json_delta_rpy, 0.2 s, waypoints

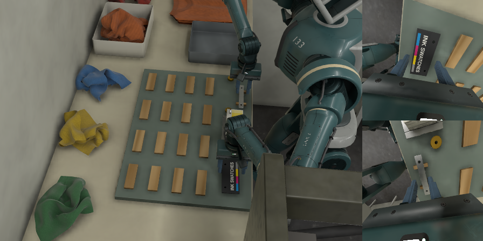R 236 -140 69, 0 0 -100, 100 -6 0, 28. L 291 242 66, 0 0 -100, 100 -3 0, 66. Base. Camera 439 1241 1334, 1 -69 -72, -100 -4 2

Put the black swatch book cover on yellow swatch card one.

{"right": {"position": {"x": -0.1, "y": 0.0, "z": 0.0}}, "left": {"position": {"x": 0.5, "y": -0.9, "z": 0.0}}, "base": {"forward": -0.2, "left": 0.0, "turn_left": 0.0}}
